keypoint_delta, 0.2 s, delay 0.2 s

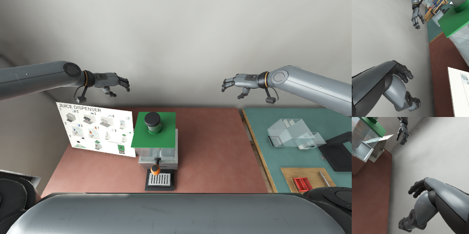R 283 431 454, -6 95 31, -85 -21 48, 70, tips 17 3 124, 27 90 125, 6 90 125, -13 40 66. L -280 427 458, 7 94 33, -87 22 -45, 55, tips 17 -11 124, 27 -82 125, 6 -83 125, -13 -40 66. Base. Head 0 55. Camera 747, 0 82 57, 100 0 0

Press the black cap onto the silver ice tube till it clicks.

done
